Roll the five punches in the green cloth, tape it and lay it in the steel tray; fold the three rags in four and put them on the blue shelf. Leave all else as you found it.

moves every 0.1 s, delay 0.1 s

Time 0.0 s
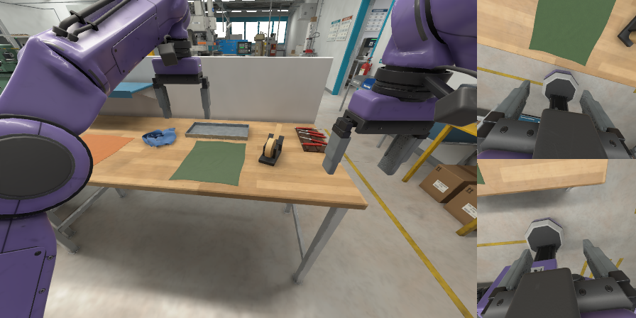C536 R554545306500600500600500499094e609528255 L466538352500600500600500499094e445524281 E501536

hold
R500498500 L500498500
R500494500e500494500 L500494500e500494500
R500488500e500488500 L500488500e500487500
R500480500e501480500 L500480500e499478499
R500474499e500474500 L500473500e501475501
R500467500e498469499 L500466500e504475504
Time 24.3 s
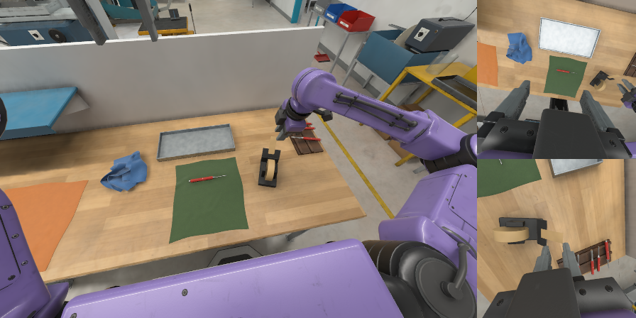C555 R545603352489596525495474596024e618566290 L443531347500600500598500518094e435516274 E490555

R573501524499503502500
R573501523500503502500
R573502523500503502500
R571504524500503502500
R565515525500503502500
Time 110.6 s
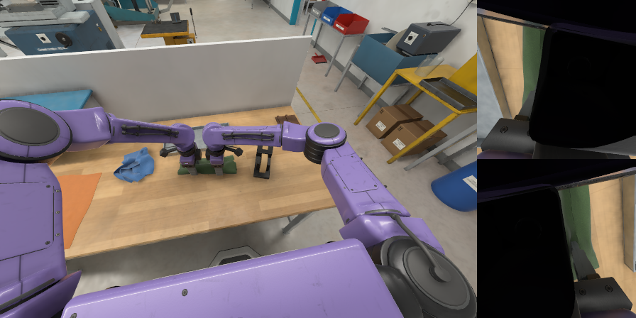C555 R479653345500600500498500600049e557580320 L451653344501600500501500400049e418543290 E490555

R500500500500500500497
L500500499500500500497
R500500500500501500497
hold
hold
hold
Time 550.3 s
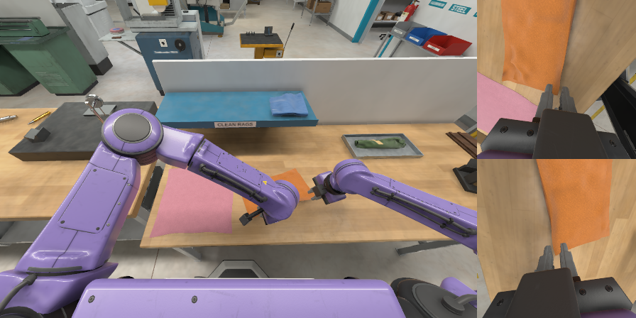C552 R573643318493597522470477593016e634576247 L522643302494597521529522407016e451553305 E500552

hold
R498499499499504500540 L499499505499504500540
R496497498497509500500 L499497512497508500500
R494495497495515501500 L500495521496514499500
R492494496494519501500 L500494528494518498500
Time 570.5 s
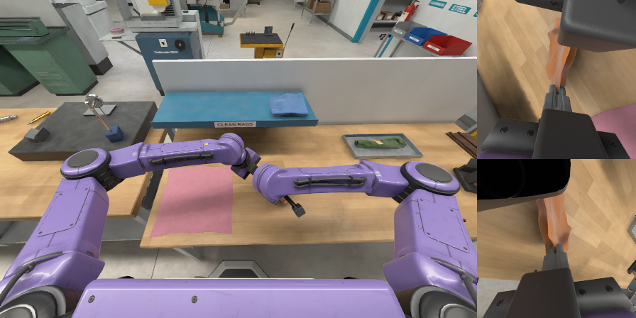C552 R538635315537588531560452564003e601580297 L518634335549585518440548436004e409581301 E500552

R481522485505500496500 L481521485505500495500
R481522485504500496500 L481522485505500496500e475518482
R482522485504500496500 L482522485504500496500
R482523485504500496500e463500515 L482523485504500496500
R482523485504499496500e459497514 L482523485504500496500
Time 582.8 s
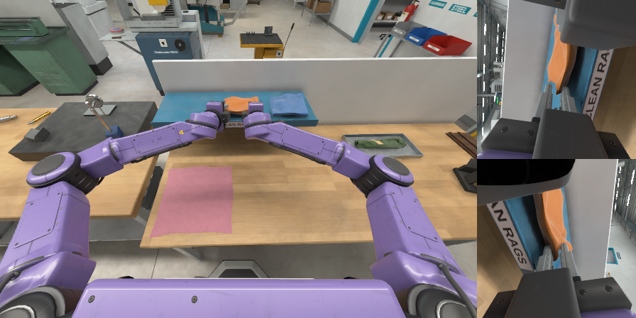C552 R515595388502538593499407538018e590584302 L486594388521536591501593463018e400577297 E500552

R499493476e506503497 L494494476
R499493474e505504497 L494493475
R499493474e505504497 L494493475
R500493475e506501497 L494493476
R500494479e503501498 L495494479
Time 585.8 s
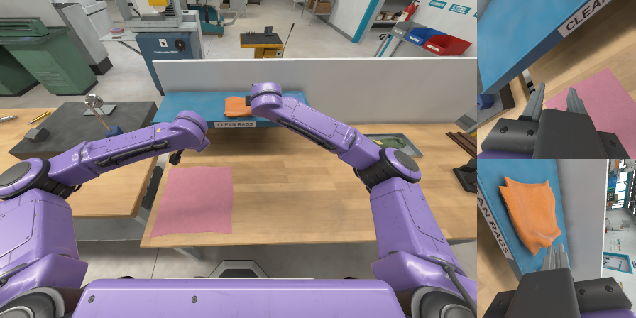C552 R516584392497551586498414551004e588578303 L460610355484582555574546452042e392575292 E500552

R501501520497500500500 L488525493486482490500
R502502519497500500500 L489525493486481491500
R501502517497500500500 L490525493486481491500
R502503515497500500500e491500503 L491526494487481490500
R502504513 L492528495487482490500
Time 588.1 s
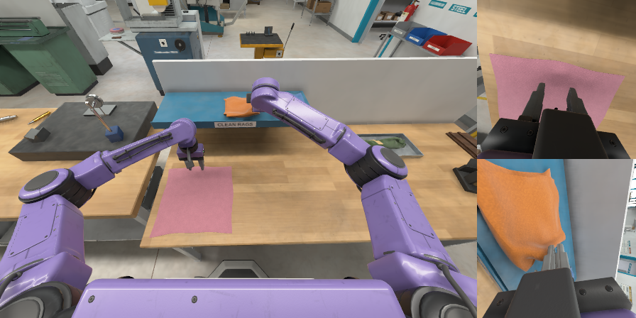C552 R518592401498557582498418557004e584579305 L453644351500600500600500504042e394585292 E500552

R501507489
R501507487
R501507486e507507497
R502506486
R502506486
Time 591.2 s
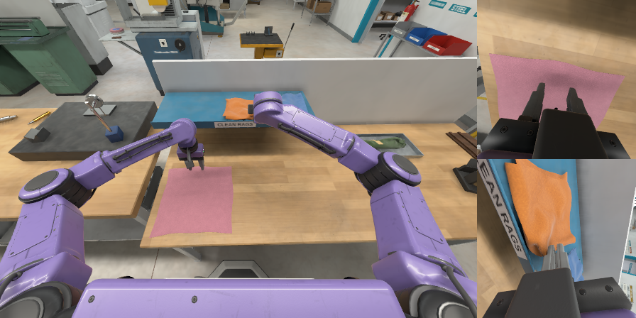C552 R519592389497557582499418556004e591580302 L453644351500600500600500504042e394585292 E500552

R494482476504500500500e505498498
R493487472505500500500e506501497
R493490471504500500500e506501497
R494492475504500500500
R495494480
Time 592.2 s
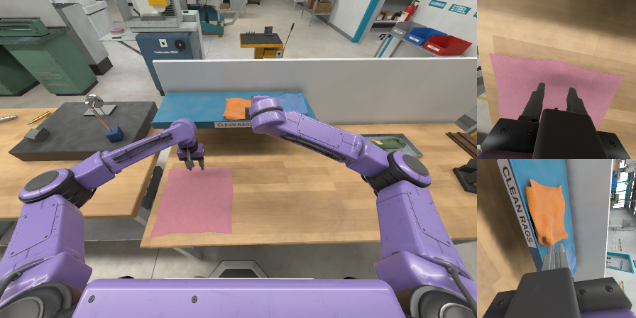C552 R515586376497551586499414551004e594579301 L453644351500600500600500504042e394585292 E500552

hold
R499502494499503502538e496504502
R499506487496507504500e494505503
R497510477493511507500e489505505
R497513471491515508500e489503505
R496515466490518509500e486503506
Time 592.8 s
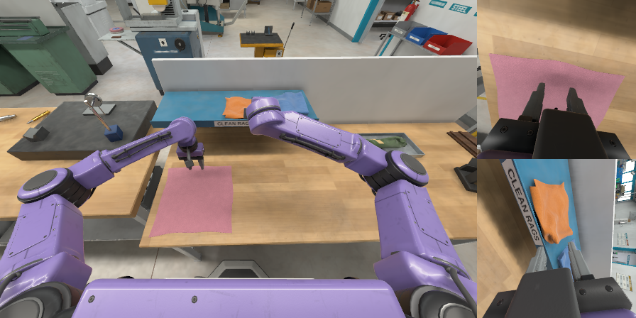C552 R515587370502555583509417555042e592579302 L454643351500600500600500504042e394584292 E500552

R496516464489519510500e486501506
R495517462489519510500e483497507
R494518462489519510500e486495506
R491520460488519510500e483488507
R488521459488520510500e483483507
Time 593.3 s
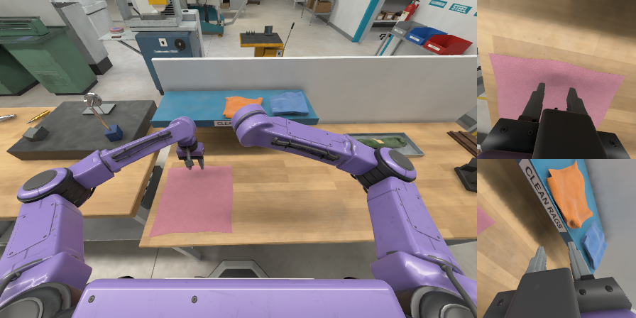C552 R512594354514569571537430561042e586578304 L454643351500600500600500504042e394584292 E500552

R486523458488520510500e485470506 Le500500500
R484523458488520510500e486464505
R483524457488520510500e484465504
R482525457488520511500e480475504
R479527456488520511500e477482504
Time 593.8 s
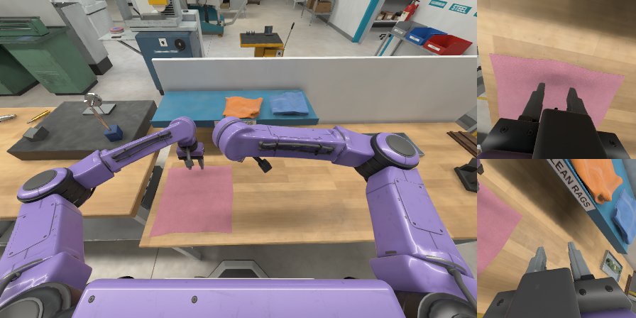C552 R507603340519580557559444559042e580567306 L454643351500600500600500504042e394584292 E500552

R476527456488519511500e476487504
R474528455488519511500e475492504
R472528456488519511500e475497504
R471529457488519511500e473500503
R470529460488519510500e474505503
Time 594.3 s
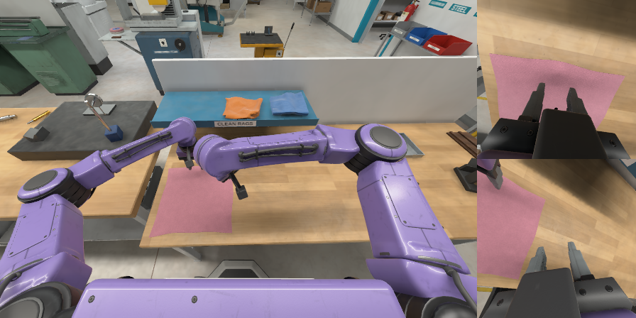C552 R497614323519590538580463547042e570564308 L453643351500600500600500504042e394584292 E500552

R467529462488519510500e474512503
R464529464488518510500
R459531465489518511500
R454534466490517510500e465524500
R449535470490517510500e461530497
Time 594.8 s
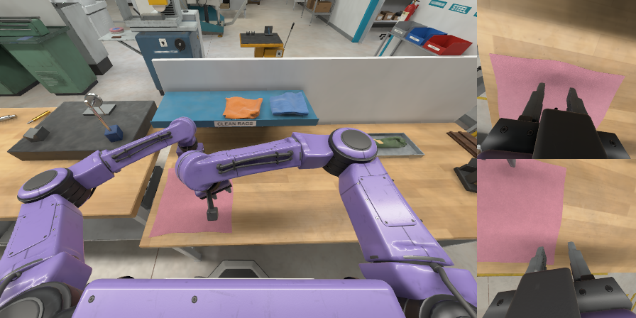C552 R482626309514597520593481530042e558569309 L453643351500600500600500504042e394584292 E500552

R445536473490517510500e459533494
R443536477490517511500e462533492
R443535479490517511500e462533489
R451530483491514510500e469529489
R461523487493511508500e476523490
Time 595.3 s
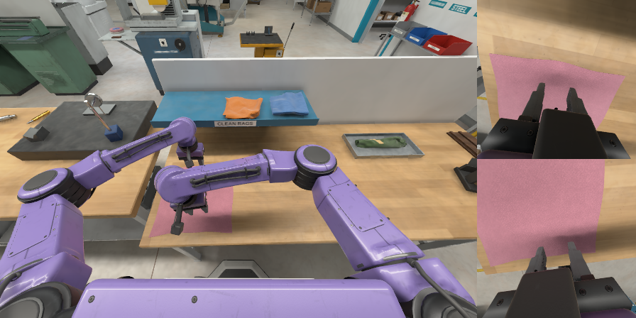C552 R460641299503600503600496507042e542581305 L454643351500600500600500504042e394584292 E500552

R476514492496507505500
hold
hold
hold
hold
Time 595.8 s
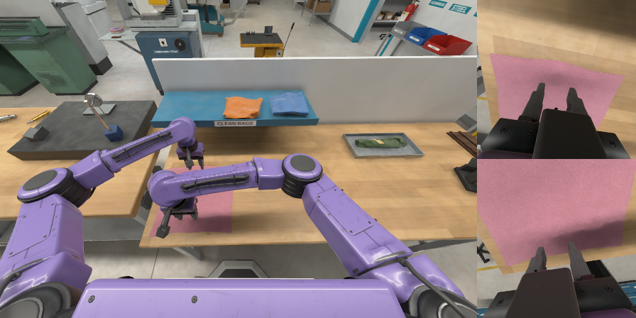C552 R455643297500600500600500503042e539584304 L454643351500600500600500504042e394584292 E500552

R500506500 L500506500
R500513500 L500513500
R500523500500499501500e501516497 L500523500499500500500
R500529500e501519496 L500528500
R500528500e501518496 L500528500
R500523500e500515496 L500523500
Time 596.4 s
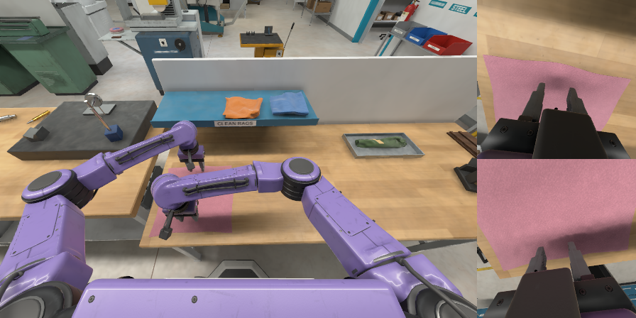C552 R455651297500600500600500504042e539589303 L453651351500600499600500504042e395587292 E500552

R500514499e500508498 L500515500
hold
hold
hold
hold
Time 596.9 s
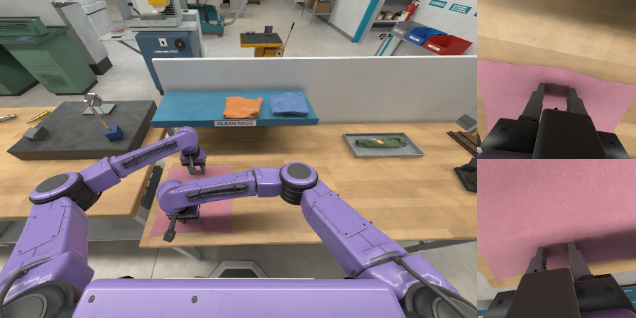C552 R455654297499600500600501504042e539591302 L453654351500600500600500504042e395589292 E500552

hold
R500501500 L500501500
R500502500 L500502500
R500503500 L500504500
R500503500 L500504500
R500503500 L500505499
R500503500 L500504499
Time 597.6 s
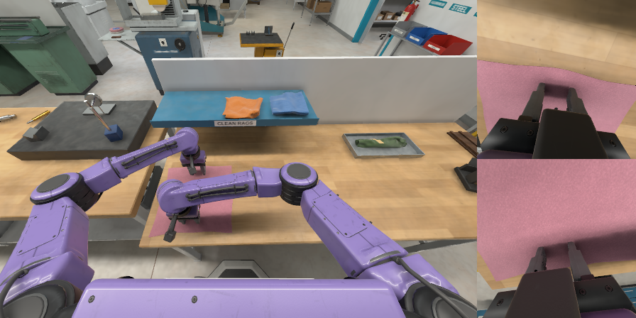C552 R455655297499600500600501504042e539591302 L453655351500600500600500504042e396589292 E500552

L500505499
hold
hold
hold
R500502500500500500497 L500504500499501500497
hold
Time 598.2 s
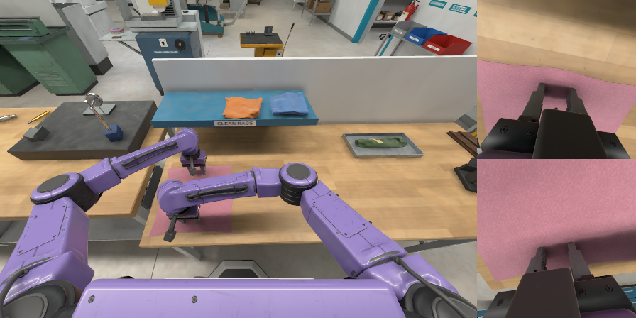C552 R455655298500600500600500504042e538591302 L453656352500600500600500504041e395589292 E500552

R500502500500500500497 L500503500499500500497
hold
R500503501500500500497 L500503500500500500497
hold
R500502501500500500497 L500503500500500500497
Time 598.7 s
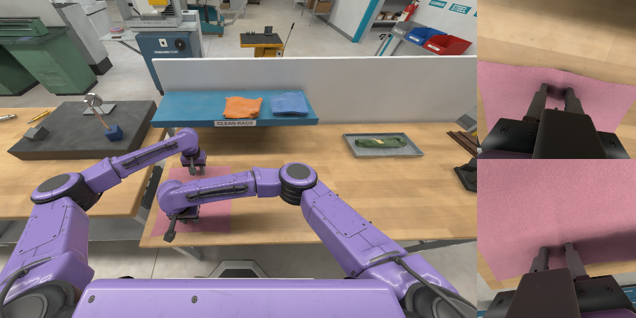C552 R455655297500600500600500504034e538591302 L453655351500600500600500503034e395589292 E500552

hold
R500502501500500500497 L499504500499500500497
hold
R500503500500500500497 L499503500500500500497
hold
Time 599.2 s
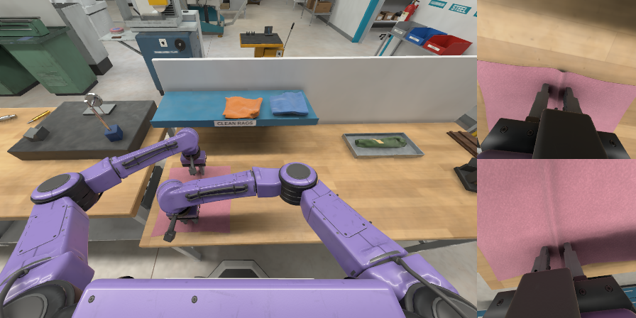C552 R455655298500600500600500504026e538591302 L453655352500600500600500504027e395589292 E500552

R500502500500500500497 L500504500500500500497
hold
R500503501500500500497 L500503500499500500497
hold
R500502501500500500497 L499503500499500500497
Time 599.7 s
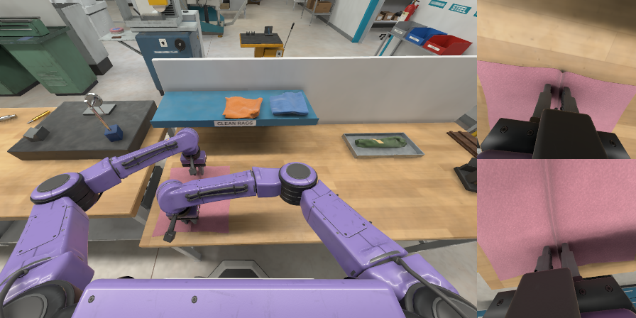C552 R455655297500600500600500504020e538591302 L454655351500600500600500504021e396589292 E500552

L499504500
R500503501500500500497 L499504500500500500497
hold
R500502501500500500497 L500503500500500500497
hold
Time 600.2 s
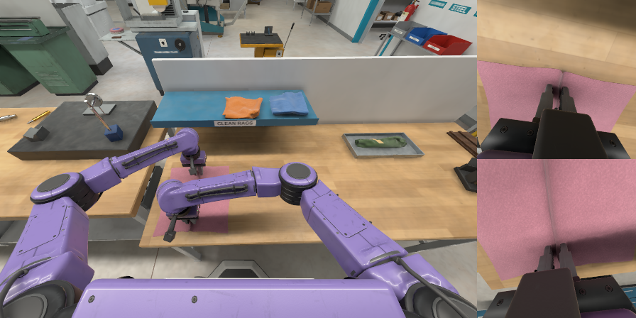C552 R455655298500600500600500504012e538591302 L453655351500600500600500504014e395589292 E500552

R500503501500500500497 L500504500499500500497
hold
R500503501500500500497 L499503500500501500497
hold
R500502501500500500497 L499504500500500500497
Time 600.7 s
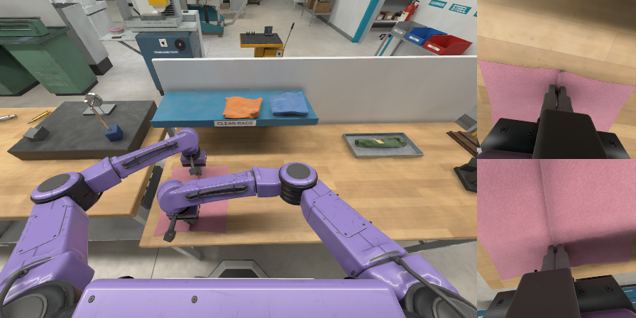C552 R455655298499600500600501504004e538591302 L453655351500600500600500503007e395589292 E500552

hold
hold
R500503501 L499503500
hold
R500503501500500500507
L499504500
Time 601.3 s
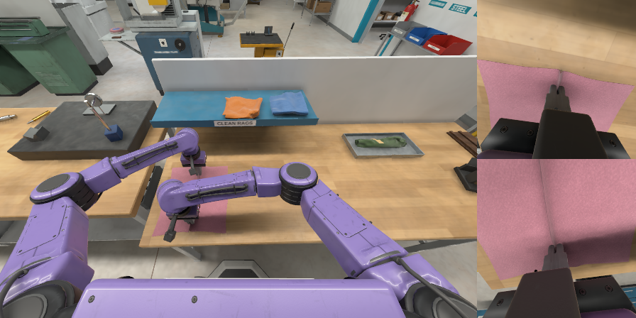C552 R455655297499600500600501504002e538591302 L454655351500600500600500504002e395589292 E500552

hold
R500502501
L499503500
R500503501
hold
L499504500
hold
R500502500
L499503500
hold
R500503501
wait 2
R500496501 L498496500
R499487501 L497488500
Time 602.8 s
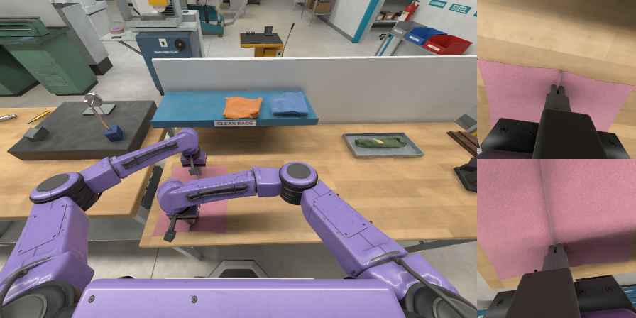C552 R455655297499600500600501504002e538591302 L453655351500600500600500504002e395589292 E500552

R498475501e498486503 L495475501
R496465500e496482503 L495464501500501500500
R493459498499500501500e497479503 L493458500500501501500
R490457499499501502500e495480502 L490456500500501503500
R486457499499501504500e495482501 L485457500499500505500
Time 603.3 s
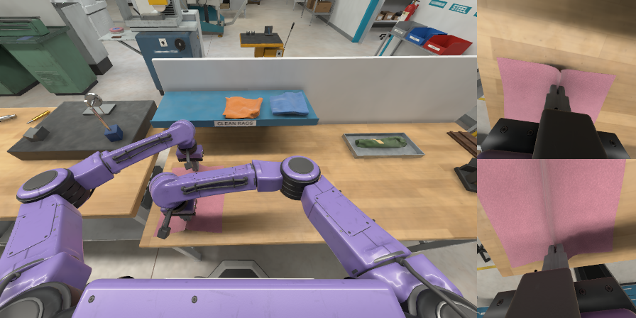C552 R453643297498600500600502504002e538584304 L451643351499600500600501503002e393583292 E500552

R483458500500500506500 L482458500499500506500
R480460499500500508500 L479459500499500508500e495480498
R476461499500500509500 L476461499500500509500
R472463499500500510500 L471463499500500510500
R468466499500500511500e485493495 L467466499500500511500
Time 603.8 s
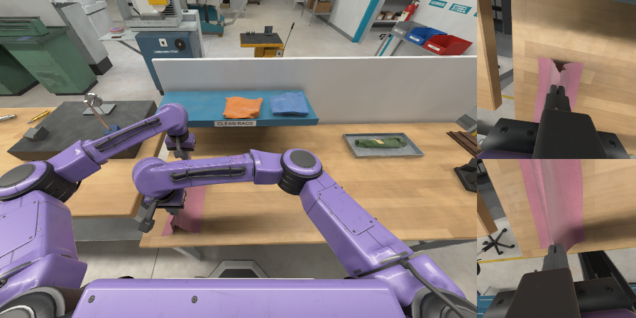C552 R445627297489599499599511503002e535578303 L443627351489599500599511503002e391574290 E500552

R463470499500500511500e484496493 L463471499499500512500
R461475499499500512500e480501491 L461475499499500512500
R465482499500500510500 L465482500499500510500
R472488499500500509500 L471488500499500508500
R482494499 L481494500
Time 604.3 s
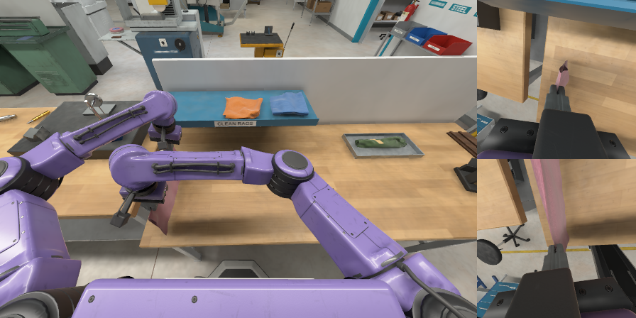C552 R432618297475597499597525503002e528578300 L429618351476597499597524503002e388569288 E500552

L490497500500500503500
hold
hold
L500500500500500501500
hold
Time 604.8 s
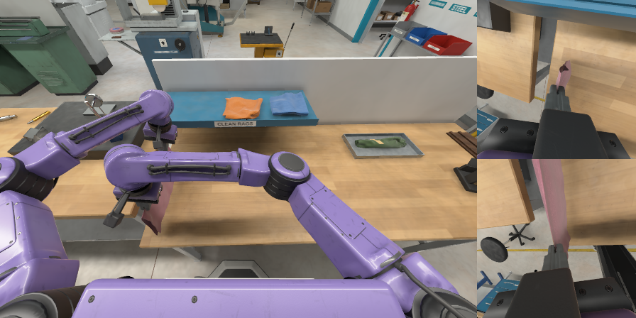C552 R429618297473596499596527503002e527578300 L427618351473596499596527503002e387568287 E500552

R500500500
hold
hold
hold
hold
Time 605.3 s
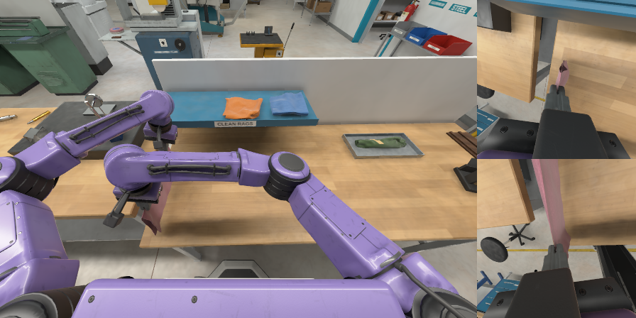C552 R429618297473596499596527503002e527578299 L427618351473596499596527503002e388568287 E500552

hold
hold
hold
hold
hold
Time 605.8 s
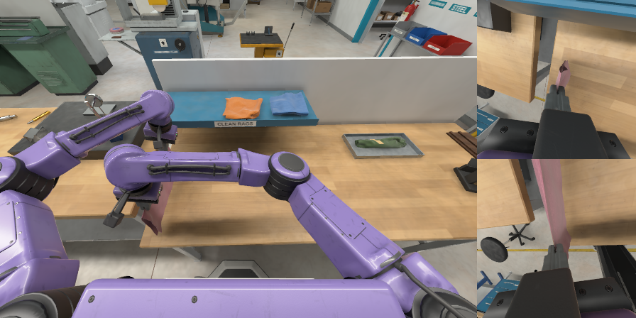C552 R429618297473596499596527503002e527578299 L427618351473596499596527503002e388568287 E500552

hold
hold
hold
hold
hold
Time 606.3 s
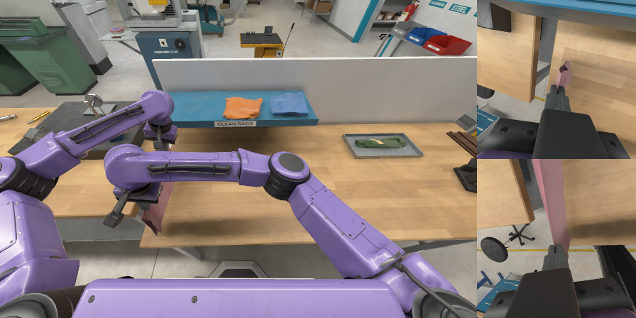C552 R429618297473596499596527503002e527578299 L427618351473596499596527503002e388568287 E500552

hold
hold
hold
hold
hold
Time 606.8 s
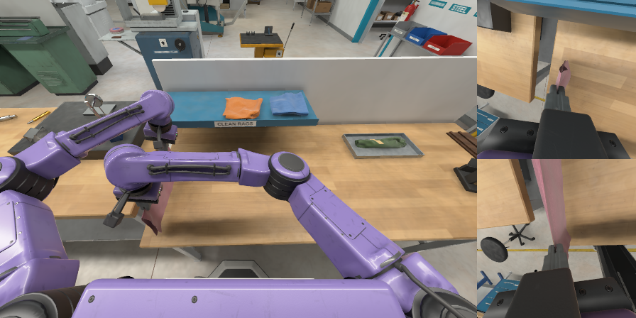C552 R429618297473596499596527503002e527578299 L427618351473596499596527503002e388568287 E500552

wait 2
R503504500499500502500 L504503499501500502500
R506508499499500503500 L508507499501500503500e505504505
R513512500499500505500 L515511499501500505500e511506511
R519514499500500506500 L521513500500500507500
R524514500500500507500e536519512 L525512500500500507500
R527513499499500507500e539521511 L528512500500500507500
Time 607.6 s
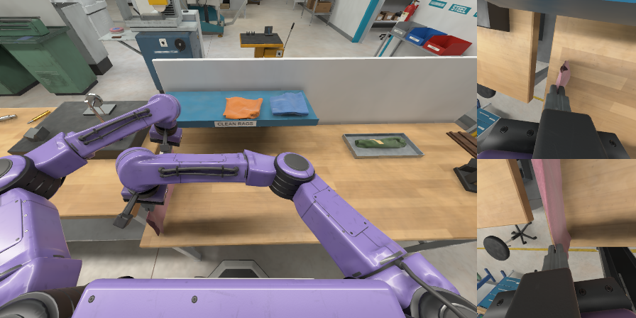C552 R433621297468595499595533503002e535583303 L431621351468595499595532503002e392569291 E500552

R528512500499500507500e539522509 L528511500500500507500
R528511500499500507500e539519507 L528511500500500507500
R527513500500500506500e538520504 L528513500500500506500
R527515500500500505500e537519502 L527515501500500506500
R526517500500500505500e534521499 L526517501500500505500
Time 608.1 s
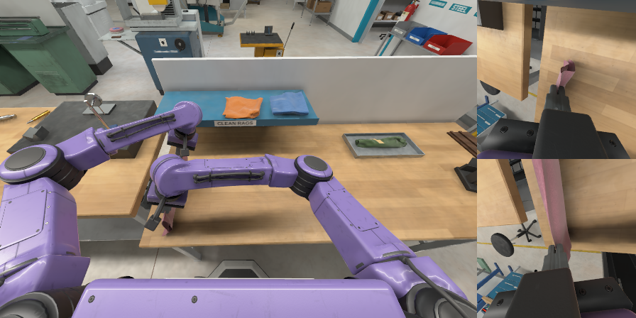C552 R443625297459591498591542503002e550590305 L442625351459591499591541503002e401569298 E500552

R525519501500500505500 L525518501500500505500
R525519500499500505500 L524519500500500505500
R524520500499500505500 L524519500500500505500
R525519500500500505500 L524519500500500505500
R524520500500500505500e534521490 L525519500500500505500
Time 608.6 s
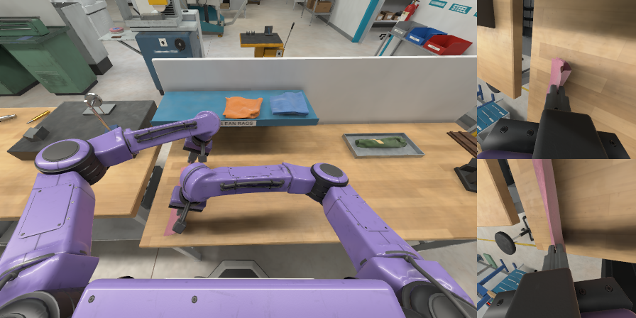C552 R454633297452588498588548502002e564597304 L452633351452588498588548503002e412571303 E500552

R524520500500500505500 L524520501501500505500
R523520500500500505500 L524520501501500505500
R523521500500500505500 L523520501501500505500
R523521500500500505500 L523521500500500505500e530514506
R523522500499500505500 L523521500500501505500
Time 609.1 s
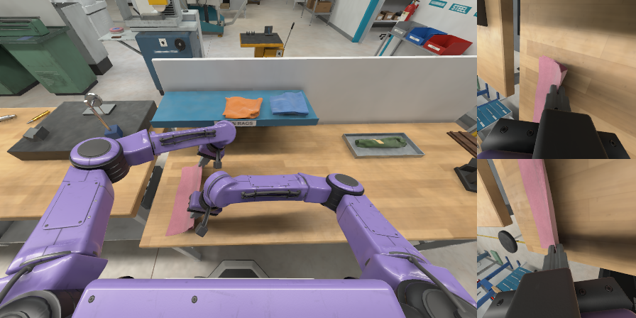C552 R462641297446584498584554502002e576604299 L461640351446584498584554503002e424574307 E500552

R523522500499500505500e531517481 L523521500500501505500
R522522500500500505500e530516480 L522522500500500505500
R521521500500500505500e529514479 L521521501500500505500
R518518500500500504500e524511482 L518518500500500504500
R514515500500500504500 L514514501500501503500
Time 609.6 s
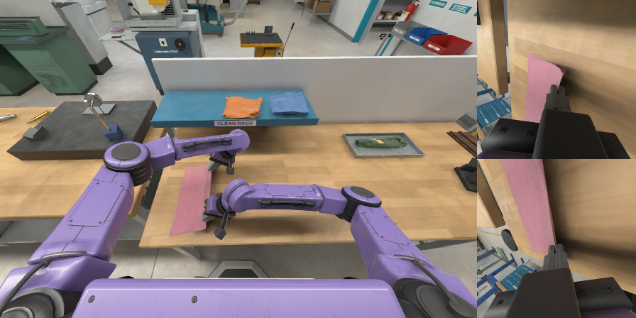C552 R471650298440580498580560502002e588610292 L470649352440580498580560503002e436580308 E500552

L508509500
R504505500 L504505500501500501500
hold
hold
hold
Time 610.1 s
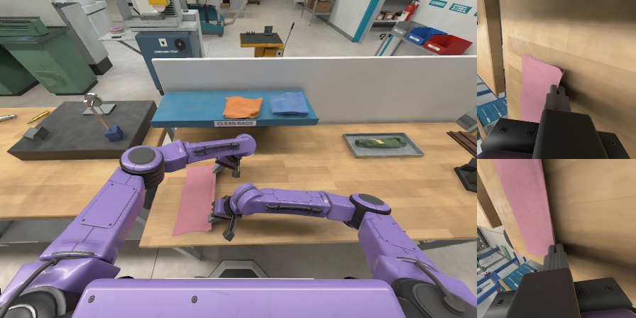C552 R474652298438579498579562502002e591611290 L472652352439579498579561503002e440582308 E500552

R500499500500500500514 L500499500500500500514
L500498500499500501500
R500498500 L499498500
R500497500 L499498500
hold
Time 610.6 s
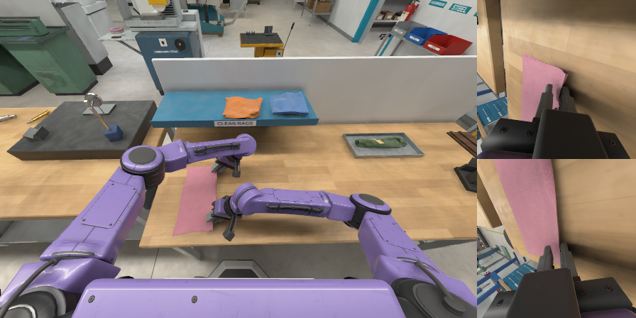C552 R474652298438579498579562502016e591611290 L472651352438579498578562503016e440582308 E500552

hold
hold
hold
R503497500500500497500 L503497500500500497500
R505494500500500494500 L505493500500500493500
R508489501501499490500 L508488501501500489500
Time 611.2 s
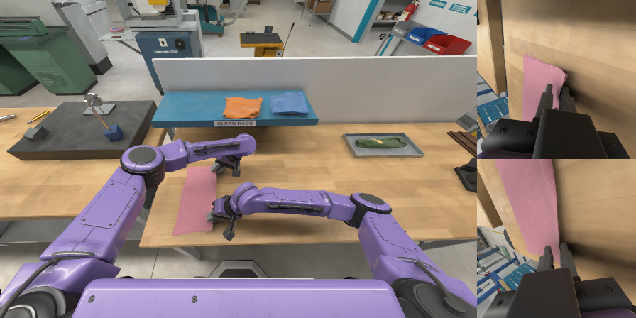C552 R474650298440580498580560502016e591610291 L472651352440580498580560502016e439581308 E500552

R509486501501499486500 L509485501501500486500e478495500
R509485501501499484500 L509485500501500484500
R508485500501500482500 L508486500500500482500
R506486500500500482500 L505486500500500482500
R504486500500500482500e473472521 L504486500500500482500
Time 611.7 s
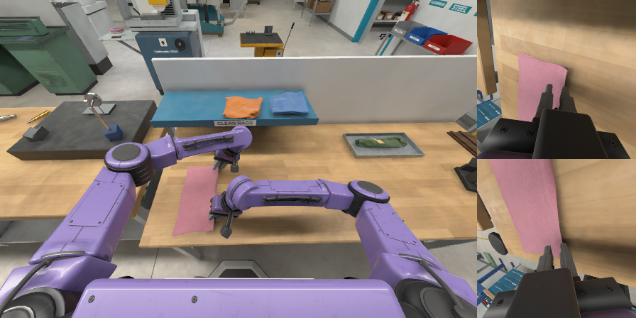C552 R478645298457590499590543503016e585600299 L476645352458591499591542503016e430579308 E500552

R503488500500500485500e475477516 L503488500500500485500
R502491500501500488500 L502490500501500488500
R502494500501500492500
L501497500
R501498500500500498500
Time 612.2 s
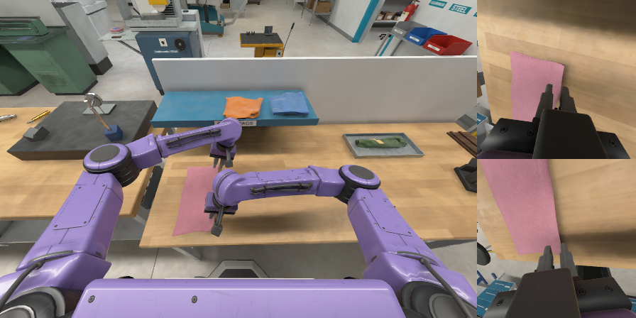C552 R478642298471596499596529503016e578594304 L477642352472596500596528503016e423579306 E500552

hold
R500500500
hold
R500500500500499500540 L499500500500501500540
R500500501501496500500 L495499498499504499500e493504498
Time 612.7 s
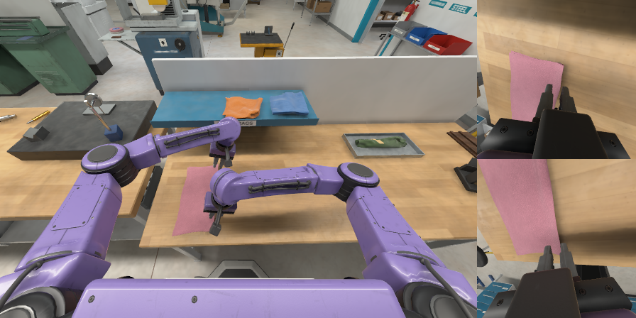C552 R479642298472596499596528504034e577593304 L477642352472596500596528503037e422579306 E500552

R500499503501492499500 L489499496499509498500e483506495
R501498506502486499500 L482498494499514496500e472507491
R501497507503481498500 L476497492499519495500e464508487
R501496509504478498500 L472496491499522495500
R501496509504477497500e495498502 L471496490499523495500
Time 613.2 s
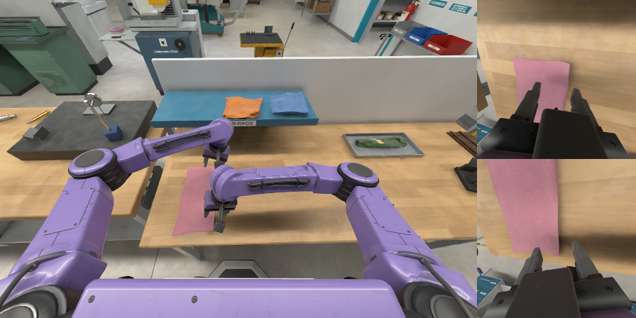C552 R479641300474597497594526522056e577593304 L470641350478597503596523485056e412581303 E500552

R501496509504477497500e494499502 L470496491499524495500
R502496510504476497500e494498502 L471497490499524495500
R501497510504476497500e494498502 L471497490499524494500
R500497511504476497500e493498502 L472497488499524494500
R499498511504476498500e491501501 L474497487499524494500
